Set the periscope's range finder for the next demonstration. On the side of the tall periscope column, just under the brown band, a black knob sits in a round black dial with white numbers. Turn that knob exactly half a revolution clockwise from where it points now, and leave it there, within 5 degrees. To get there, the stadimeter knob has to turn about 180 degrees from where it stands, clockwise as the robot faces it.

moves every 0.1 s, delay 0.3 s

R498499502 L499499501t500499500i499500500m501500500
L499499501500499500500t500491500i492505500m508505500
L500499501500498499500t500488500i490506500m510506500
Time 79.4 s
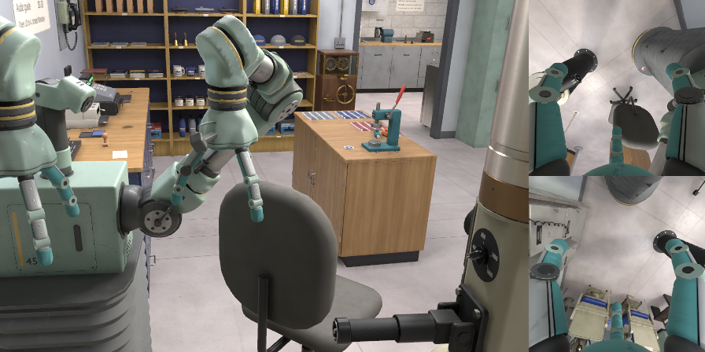C520 R422579406500600500599500511142t500418647i571541647m429541647e371552444 L488580443500600500401500489142t500582647i571459647m429459647e506549505

L502500501500495497500t500489500i490506500m510506500
L505502501500491494500t500492500i491505500m509505500
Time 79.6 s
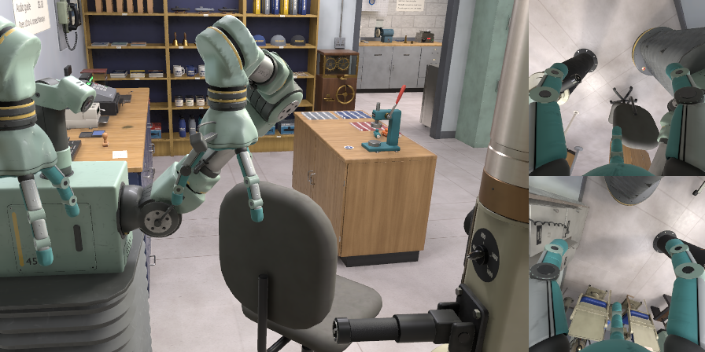C520 R422579407500600500599500511142t500418647i571541647m429541647e372552444 L488580443500600500401500489142t500581647i570459647m430459647e506549505

L509505501500486491500t500494500i490506500m510506500
L513508501499480488500t500495500i490506500m510506500
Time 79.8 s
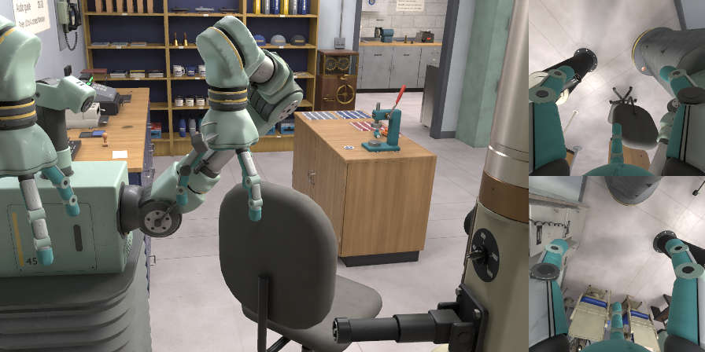C520 R423579407500600500599500511142t500418647i571541647m429541647e372552444 L488581443500600500401500487128t500572647i562464647m438464647e507549505

L517510500498474485500t500495500i490505500m509505500
L521512500496469482500t500493500i490506500m510506500e499499497
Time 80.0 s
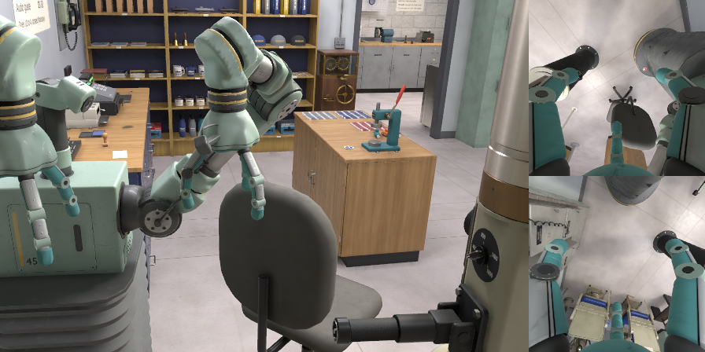C520 R423579407500600500599500511142t500418647i571541647m429541647e372552444 L490581443504600500402504481117t500567647i557467647m443467647e506549505

L525513500494465479500t500492500i490506500m510506500e500500496
L528515500492462477500t500492500i490506500m510506500e502502494
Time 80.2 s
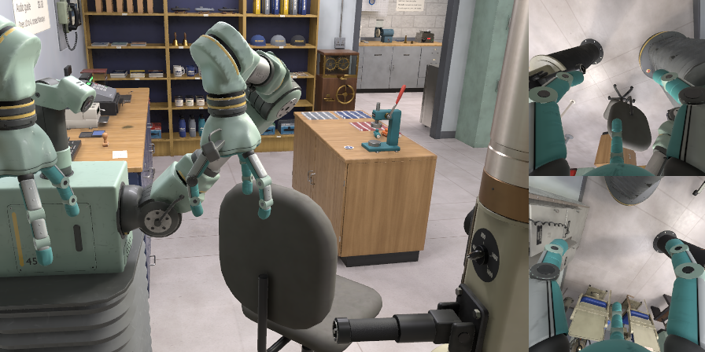C520 R422579407500600500599500511142t500418647i571541647m429541647e372552444 L493583443512599500406511469105t500564647i551471647m449471647e506549506

L530515500488461476500t500492500i490506500m510506500
L531515500485461475500t500491500i490506500m511506500
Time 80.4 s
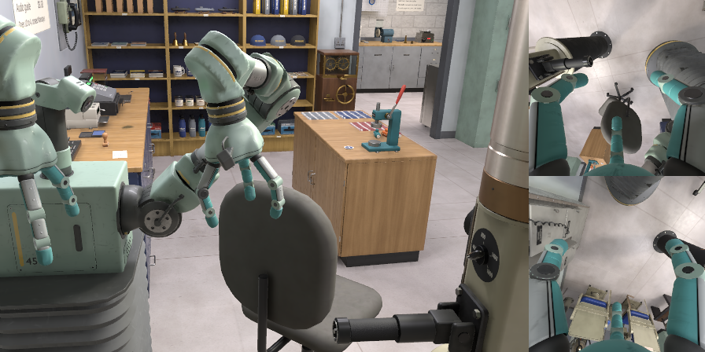C520 R422579407500600500599500511142t500418647i571541647m429541647e372552444 L497585443523597501416520451094t500560647i545474647m455474647e505548506

L532514501482462475500t500491500i495503500m505503500
R498500502 L532514501479463475500t500489500i495503500m505503500
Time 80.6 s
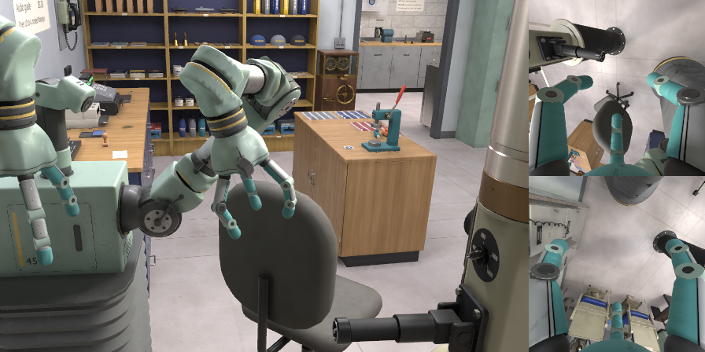C520 R422579407500600500599500511142t500418647i571541647m429541647e372552444 L503588443536593503433528431081t500555647i539477647m460477647e505548505

L533514501477464475500t500488500e509510491
L533514501475466474500t500496499i493504498m507504498
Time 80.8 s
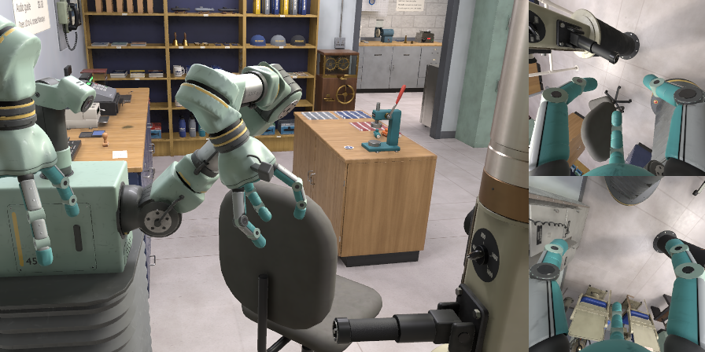C520 R422579406500600500599500511142t500418647i571541647m429541647e372552444 L509591442549587505456529415069t500549647i534481647m466481647e506549504

L534513502473468474500t500487496i481511493m519511493e507508491
L535513503470470474500t500495499i495503499m505503499e502503494
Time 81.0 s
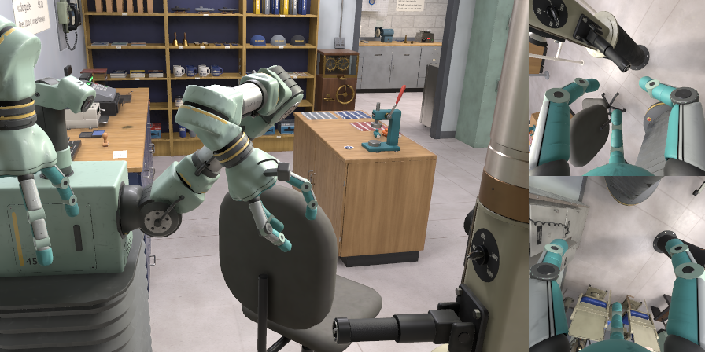C520 R422579407500600500599500511142t500418647i571541647m429541647e372552444 L515593442560580506481522404061t500542647i532482647m468482647e507549504

L536512503468473475500t500487498i490505497m510505497e500501495
L536512504467475476500t500503502i511494503m489494503e500501493
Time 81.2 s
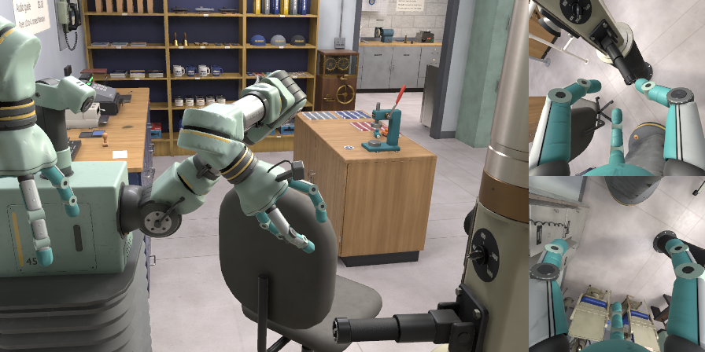C520 R422580407500600500599500511142t500418647i571541647m429541647e372552444 L522596442570571508504508400053t500538646i528484646m472484646e508551502

L536511504467478477500e502503492
L536511504466481477500e504505491
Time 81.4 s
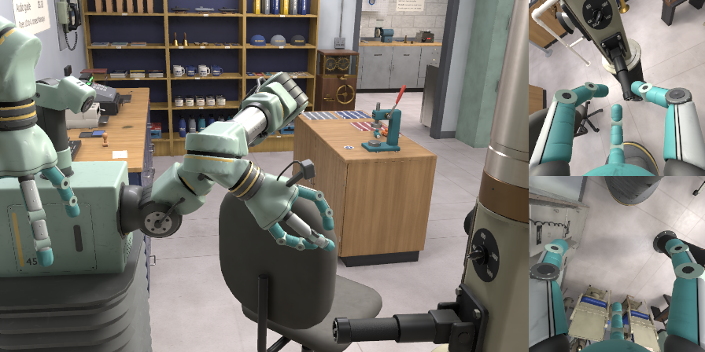C520 R423580406500600500599500511142t500418647i571541647m429541647e372552444 L529598443579561510522487403036t500532645i520488644m480488644e509552501

L536510504466484478500e504506491
L535509505466486479500e503505490
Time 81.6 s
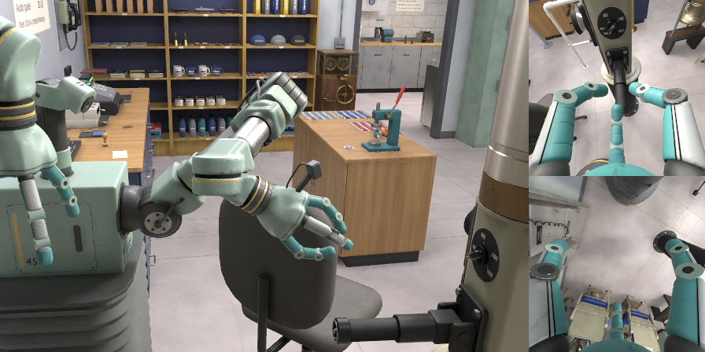C520 R422579407500600500599500511142t500418647i571541647m429541647e372552444 L536600443585551511532464412040t500530646i523487645m477487645e509552501

L534508505467488481500e502504489
L534508506467489481500e501504488
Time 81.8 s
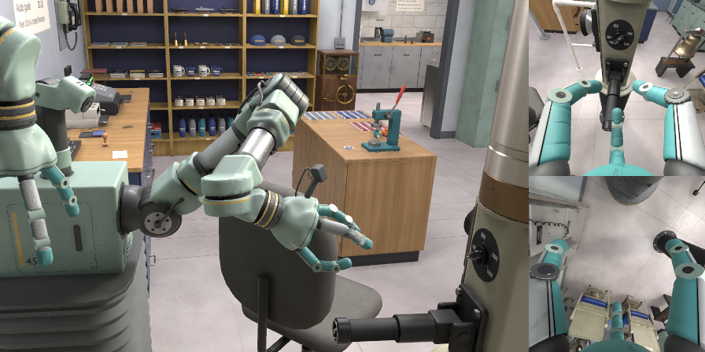C520 R422579407500600500599500511142t500418647i571541647m429541647e372552444 L543602443591541512535443426052t500534647i529484646m471484646e509553500

L534507506466491482500e498502486
L534507506466493483500e494499483
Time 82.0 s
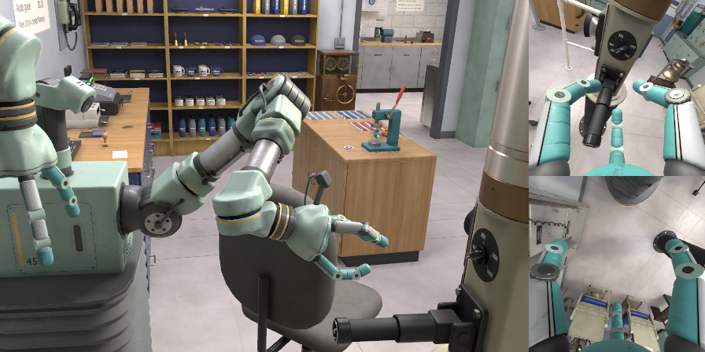C520 R423580406500600500599500511142t500418647i571541647m429541647e372552444 L550604444594532512533425443053t500535647i530483646m470483646e510553498

L534506506465495484500e492496480
L533506506465496485500e491497477
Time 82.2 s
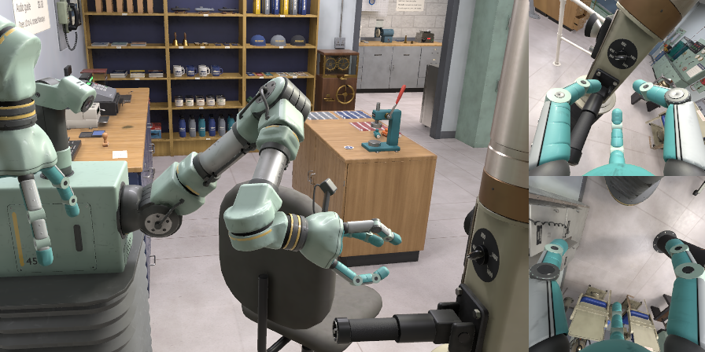C520 R422579406500600500599500511142t500418647i571541647m429541647e371552444 L556605445596524513527412461053t500535647i530483646m470483646e510554497

L532506507465497486500e492500476
L531505506466498487500e494503477
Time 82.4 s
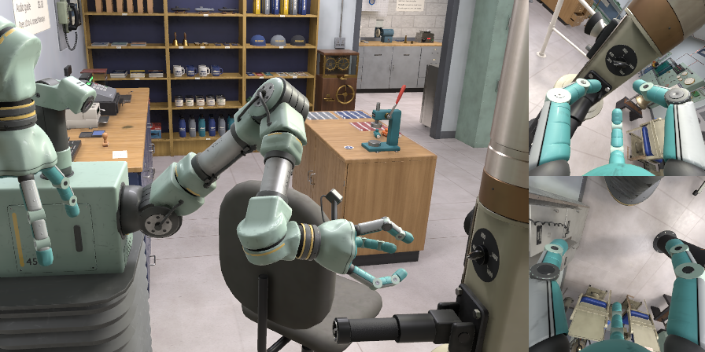C520 R423579406500600500599500511142t500418647i571541647m429541647e372552444 L563607446598516513519403482053t500535647i530483646m470483646e509554494

L529504506467499489500e496504479
L525502505469501491500e497504482
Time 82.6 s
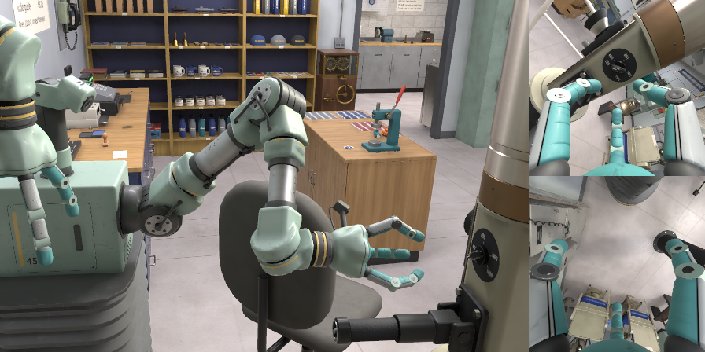C520 R422579406500600500599500511142t500418647i571541647m429541647e371552444 L569608446599510512510401503053t500535647i530483646m470483646e507553491

L520501505472501493500e498504486
L516500504476501495500e499504489
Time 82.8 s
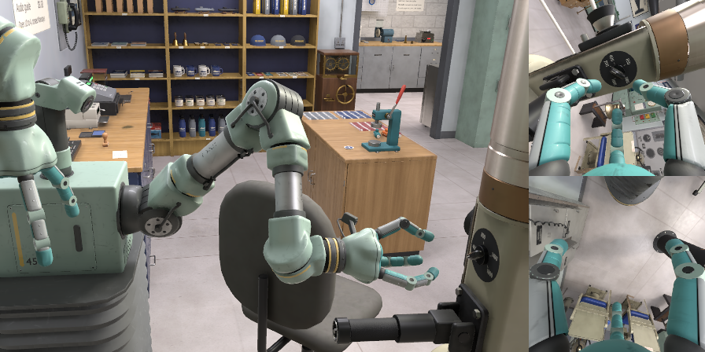C520 R422580406500600500599500511142t500418647i571541647m429541647e372552444 L575609447599505512502403524053t500535647i530483646m470483646e506553487

L512500503481501496500e501504492
L508499503485501497500e501503495
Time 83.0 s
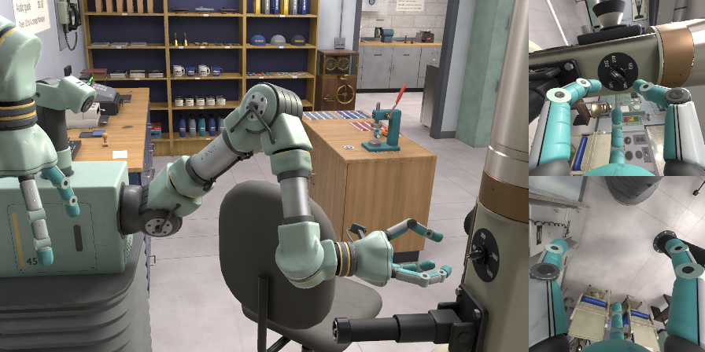C520 R423579406500600500599500511142t500418647i571541647m429541647e371552444 L580610448599502511497409541053t500535647i530483646m470483646e505553484

L504499502490501498500e501503497
L502498502494501499500e501502498
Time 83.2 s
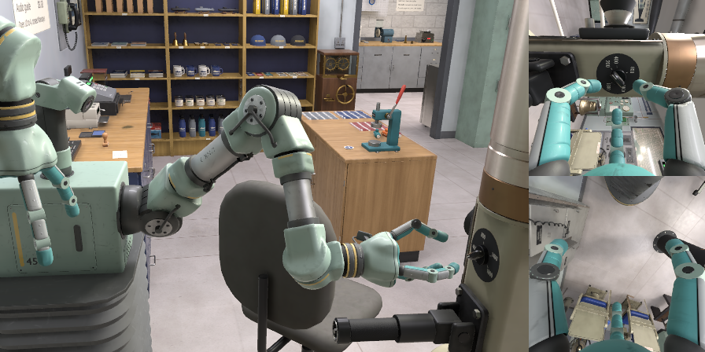C520 R422579406500600500599500511142t500418647i571541647m429541647e371552444 L583610448599501510495416554053t500535647i530483646m470483646e504554482

hold
L499498501499500500500
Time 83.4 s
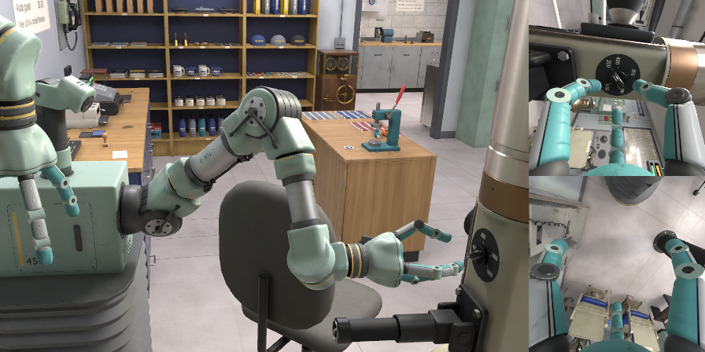C520 R422579406500600500599500511142t500418647i571541647m429541647e371552444 L584610449600500509494421561053t500535647i530483646m470483646e504554481

hold
hold
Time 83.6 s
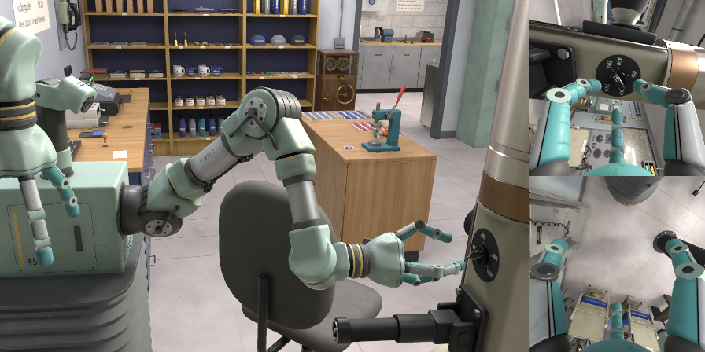C520 R423580406500600500599500511142t500418647i571541647m429541647e372552444 L585610449600500509494423564053t500535647i530483646m470483646e504554481

L499498501
hold
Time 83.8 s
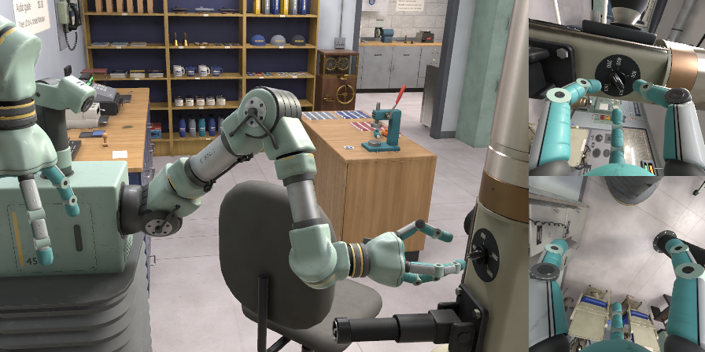C520 R422579406500600500599500511142t500418647i571541647m429541647e371552444 L585610449600500509494423564053t500535647i530483646m470483646e504554481

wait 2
L498496502
L497496502
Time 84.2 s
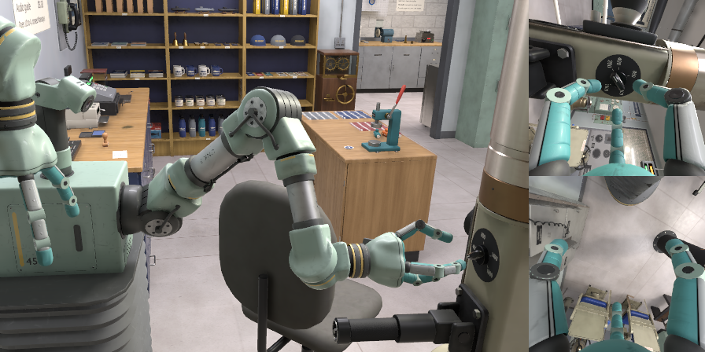C520 R423579406500600500599500511142t500418647i571541647m429541647e371552444 L585610449600500509494423564053t500535647i530483646m470483646e504554481

hold
hold
hold
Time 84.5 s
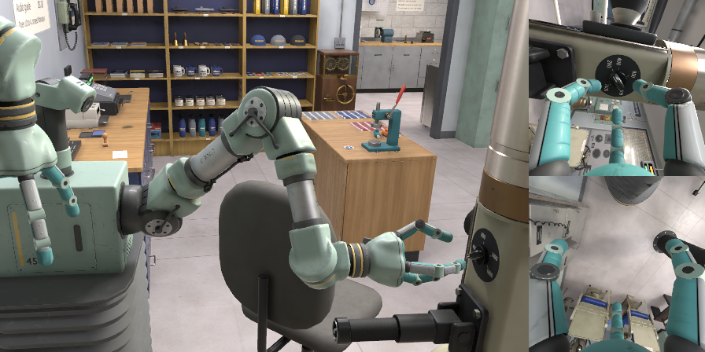C520 R423579406500600500599500511142t500418647i571541647m429541647e371552444 L585610449600500509494423564053t500535647i530483646m470483646e504554481

L502498501
L505499501
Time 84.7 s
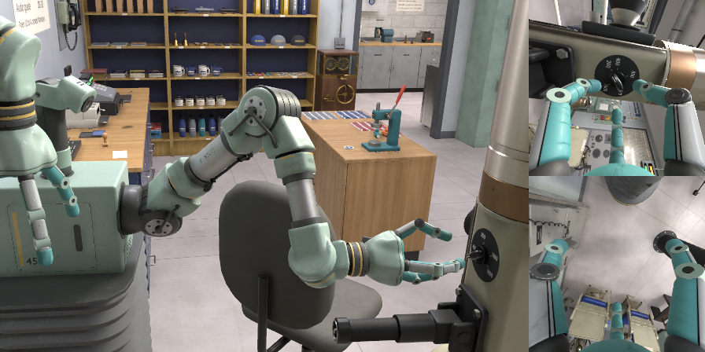C520 R422579406500600500599500511142t500418647i571541647m429541647e371552444 L584610449600500509494423564053t500535647i530483646m470483646e504554481

L510500502e505506499
L514500502e506507498
L517500502499500500500e508508499
